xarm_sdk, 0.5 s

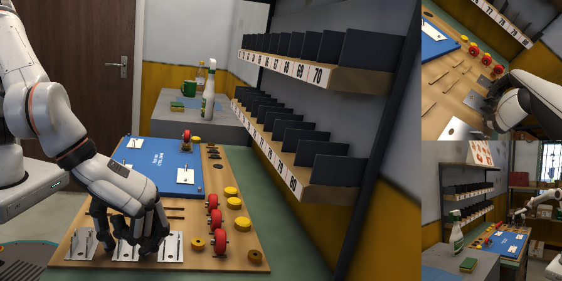R 654 -246 35, 2 0 -100, 94 33 1, 44, tips 21 34 176, 34 99 178, 9 99 178, -14 57 94, -30 55 84. Base. Camera 888 -692 423, -20 93 -31, 96 24 12
arm.set_servo_cartesian([653.5, -246.0, 34.6, 179.2, 0.3, 109.3])
arm.set_gripper_position(272)
arm.move_thumb(21.2, 34.1, 176.4)
arm.move_index(33.7, 98.5, 178.1)
arm.move_middle(8.9, 99.3, 178.1)
arm.move_ring(-13.9, 57.2, 93.8)
arm.move_little(-29.9, 55.5, 84.3)
base.move(0.0, 0.0, 0.0)

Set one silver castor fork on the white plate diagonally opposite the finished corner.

arm.set_servo_cartesian([653.9, -246.3, 34.5, 179.1, 0.3, 109.3])
arm.set_gripper_position(198)
arm.move_thumb(21.3, 39.8, 176.4)
arm.move_index(33.8, 90.7, 178.2)
arm.move_middle(8.9, 91.5, 178.1)
arm.move_ring(-14.0, 57.3, 94.1)
arm.move_little(-29.5, 55.5, 84.3)
base.move(-0.1, -0.1, 0.0)
